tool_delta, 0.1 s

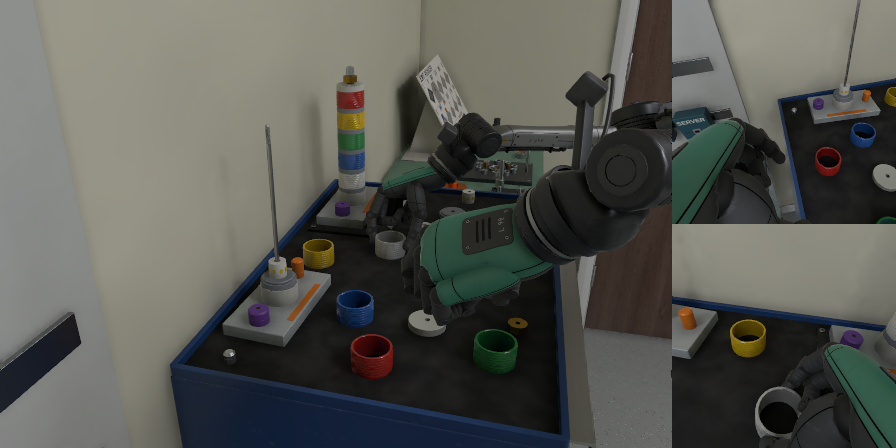R 78 435 896, -24 87 -43, -87 0 48, 28, tips 15 16 124, 15 75 125, 6 43 71, -9 40 63, -21 39 56. L 105 288 478, 8 87 49, 99 0 -15, 40, tips 15 -9 125, 15 -85 125, 6 -43 74, -10 -40 66, -21 -39 60. Base. Camera 461, -1 41 91, 100 3 0

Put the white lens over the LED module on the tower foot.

R501500498500500500485t501515498i501487498m500500497r499500498l501500498 L500500500500500500499t501500499i500500500m500500500r500500499l500500500
